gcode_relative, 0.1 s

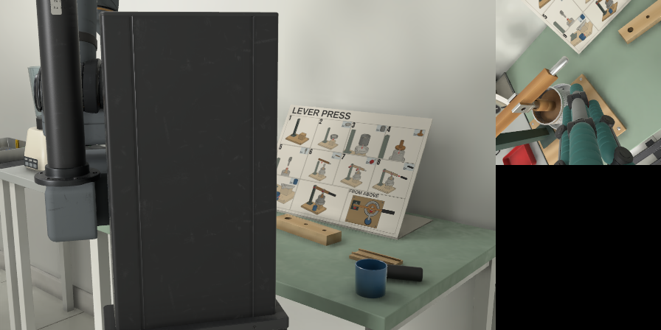R 498 -72 309, 40 -60 -69, -84 -54 -2, 20. Base. Camera -956 133 484, 95 -24 -22, -24 -97 0

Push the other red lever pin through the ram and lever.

G91 G1 X6.5 Y12.3 Z0.4 A-3.5 B-1.0 C1.0 S11.4
